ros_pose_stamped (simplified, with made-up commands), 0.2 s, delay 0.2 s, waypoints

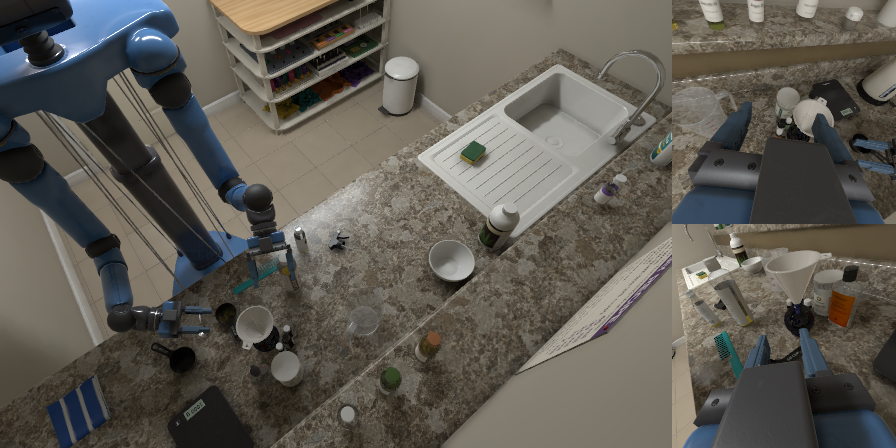R 585 -63 142, 53 79 -31, 82 -56 -2, 44. L 673 153 294, 79 -37 -50, -42 -91 -1, 88. Base. Camera 1103 79 1215, -43 28 -86, 61 79 -4
right_pose: {position: {x: 0.5854, y: -0.0634, z: 0.1424}, orientation: {x: -0.718, y: -0.371, z: -0.516, w: 0.283}}
right_gripper: {position: 0.0442}
left_pose: {position: {x: 0.6729, y: 0.1525, z: 0.2943}, orientation: {x: 0.844, y: -0.189, z: 0.490, w: 0.107}}
left_gripper: {position: 0.0875}
base: {forward: 0.0000, left: 0.0000, turn_left: 0.000}

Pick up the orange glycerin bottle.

right_pose: {position: {x: 0.6542, y: -0.0772, z: 0.1520}, orientation: {x: -0.741, y: -0.354, z: -0.509, w: 0.259}}
left_pose: {position: {x: 0.6737, y: 0.1522, z: 0.2940}, orientation: {x: 0.844, y: -0.189, z: 0.490, w: 0.107}}
